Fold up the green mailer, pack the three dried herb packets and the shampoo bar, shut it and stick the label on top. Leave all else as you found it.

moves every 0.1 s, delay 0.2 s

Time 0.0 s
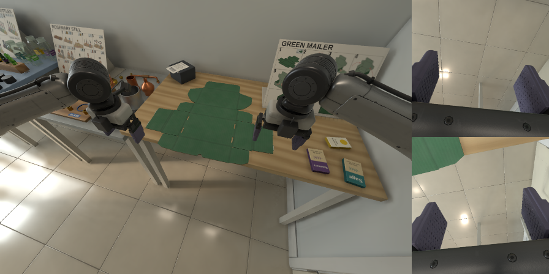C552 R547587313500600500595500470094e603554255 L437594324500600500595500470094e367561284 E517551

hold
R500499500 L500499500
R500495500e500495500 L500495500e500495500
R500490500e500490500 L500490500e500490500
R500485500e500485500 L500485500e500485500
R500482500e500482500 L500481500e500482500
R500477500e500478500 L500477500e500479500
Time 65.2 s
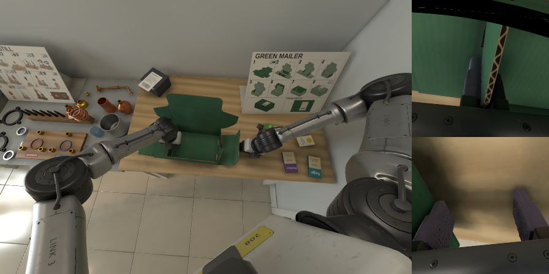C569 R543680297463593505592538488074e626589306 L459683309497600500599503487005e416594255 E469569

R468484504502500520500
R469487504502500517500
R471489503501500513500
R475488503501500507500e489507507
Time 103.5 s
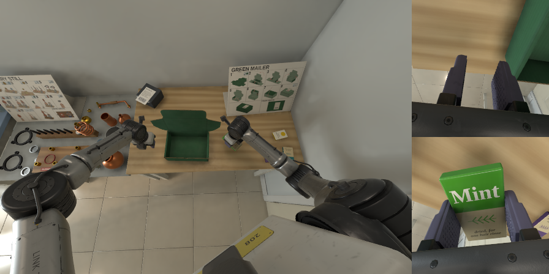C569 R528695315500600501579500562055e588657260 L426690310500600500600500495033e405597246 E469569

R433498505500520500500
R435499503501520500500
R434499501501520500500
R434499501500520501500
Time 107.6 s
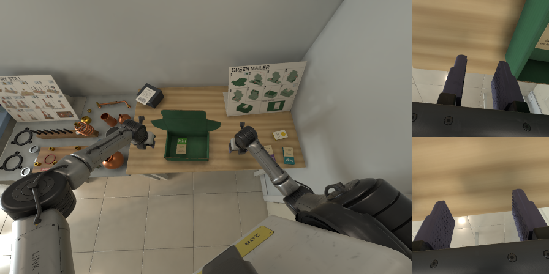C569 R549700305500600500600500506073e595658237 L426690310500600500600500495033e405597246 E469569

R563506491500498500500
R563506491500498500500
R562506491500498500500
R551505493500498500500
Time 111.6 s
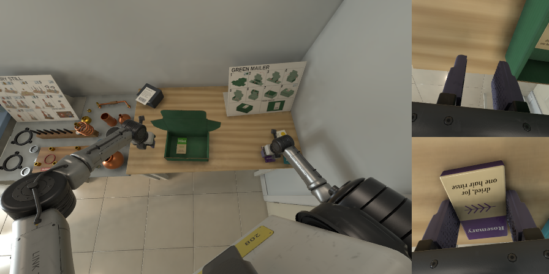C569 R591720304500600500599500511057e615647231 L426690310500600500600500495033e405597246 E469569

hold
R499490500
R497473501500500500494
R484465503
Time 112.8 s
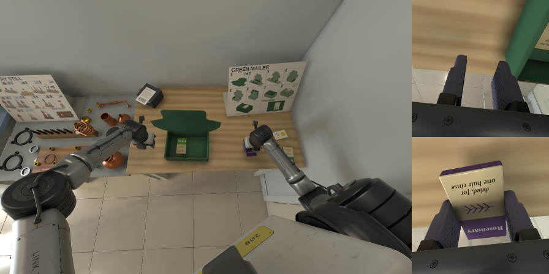C569 R553702310500600500600500506055e595657242 L426690310500600500600500495033e405597246 E469569

R437488508500503501500
R436489508500502500500
R436489508500502500500
R436492507500503500500
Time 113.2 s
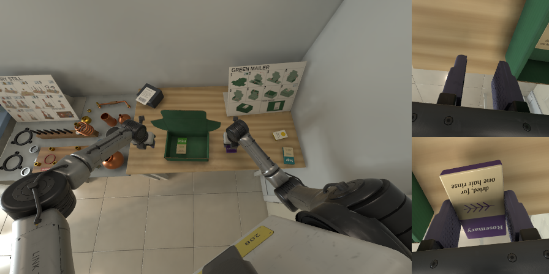C569 R526697314500600500600500502055e574661252 L426690310500600500600500495033e405597246 E469569

R436495504500503501500
R437502502500502501500
R441512501500502500500
R457529501
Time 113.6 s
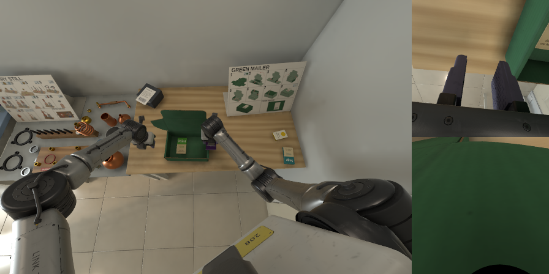C569 R503694317500600500600500499055e558660257 L426690310500600500600500495033e405597246 E469569

R479548500
R496555499
R502547499
R502529500
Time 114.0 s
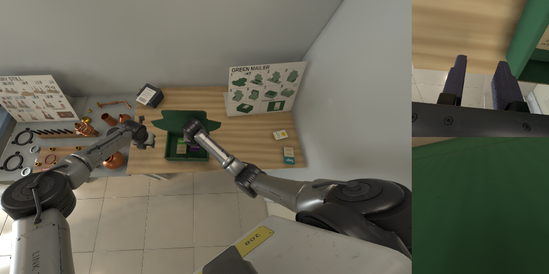C569 R484706317501600500600499497055e543657261 L426689310500600500600500495033e406597246 E469569

R502513501
hold
hold
R502502500500501500518
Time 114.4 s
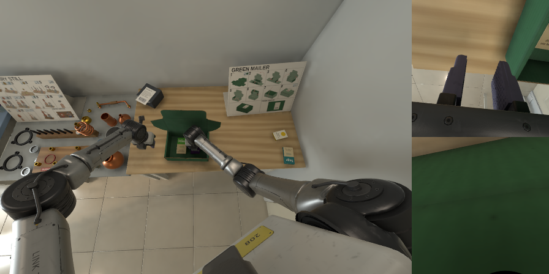C569 R484719317500600500600500497055e542657261 L426690310500600500600500495033e405597246 E469569

hold
R502502500500500500500
hold
hold
hold
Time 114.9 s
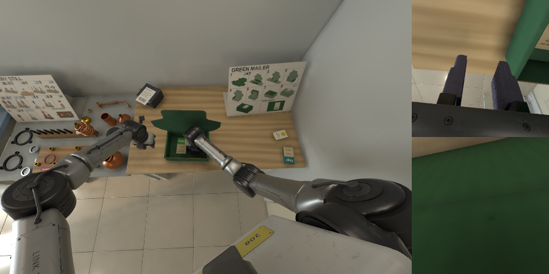C569 R484719317500600500600500497061e542657261 L426690310500600500600500495033e405597246 E469569

R500497500
R500483500
R500465500
R502451500
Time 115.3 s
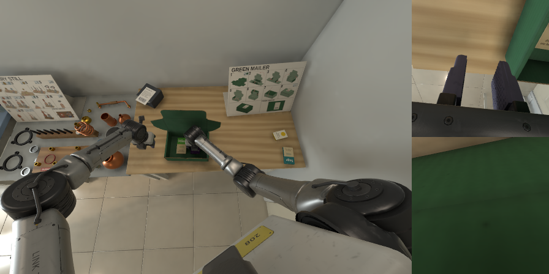C569 R484719317500600500600500497073e542657261 L426690310500600500600500495033e405597246 E469569

R507446500
R525458497
R544475493500501500500
R558493490
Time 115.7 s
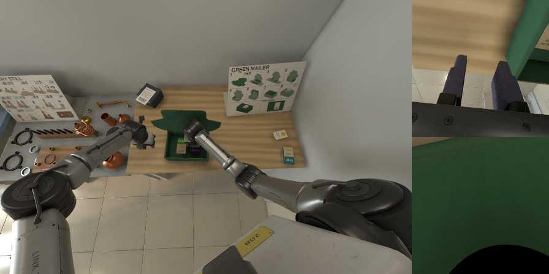C569 R486698317500600501600500497073e546659259 L426690310500600500600500495033e405597246 E469569

R561502490e550507484
R562506491499501499500
R562506491
R561506491
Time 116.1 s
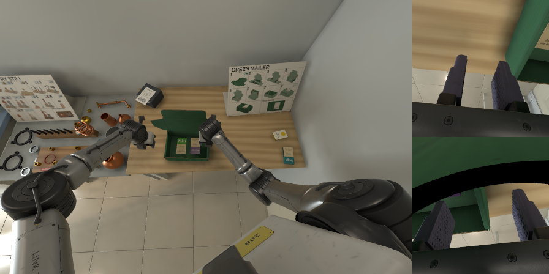C569 R506694313499600501600501496073e561661253 L426690310500600500600500495033e405597246 E469569

R561506490500501500500
R562506491
R561506491
R561505491
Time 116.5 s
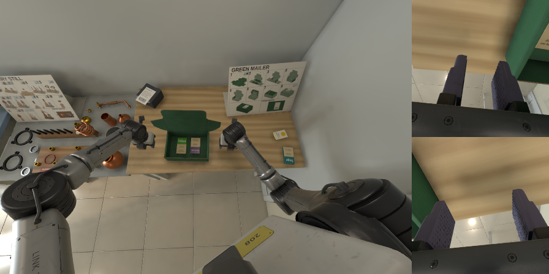C569 R536697309500600500600500494073e586660242 L426690310500600500600500495033e405597246 E469569

R560505490500501500500
R561505490
R561506491500501499500
R561506491500501499500
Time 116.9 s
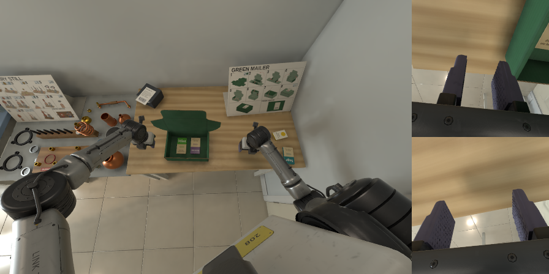C569 R561699304499600500600501493073e604654232 L426690310500600500600500495033e405597246 E469569

R560505491
R561505490500501500500
R561505491
R561506491500501500500
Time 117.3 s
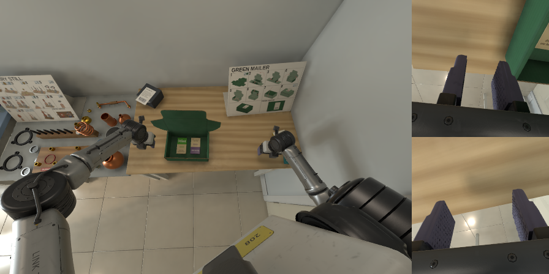C569 R587702300500600500600500492073e617645223 L426690310500600500600500495033e405597246 E469569

R558505491
R548504492
R535503495
R518502498
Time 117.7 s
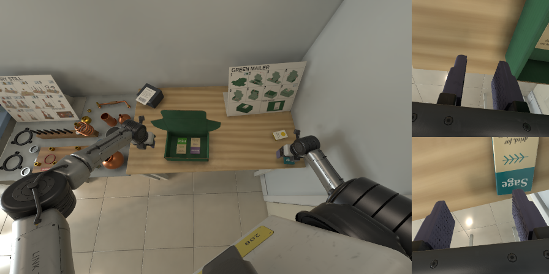C569 R612704296500600500600500491073e626636218 L426690310500600500600500495033e405597246 E469569

R506500499
hold
hold
R500510505500501500508
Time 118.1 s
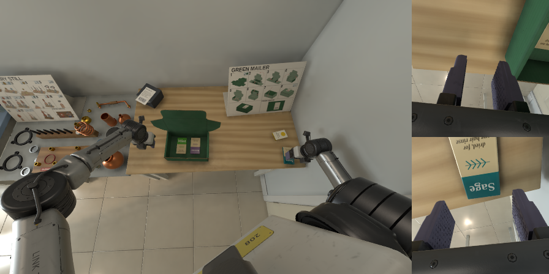C569 R619704295500600500600500491073e628635217 L426690310500600500600500495033e405597246 E469569

R501521511
R501528514
R502530514
R501526509
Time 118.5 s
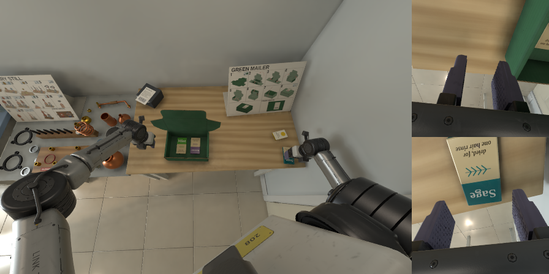C569 R619710298500600500600500490076e625638222 L426690310500600500600500495033e405597246 E469569

R500520504
R500511500
hold
hold
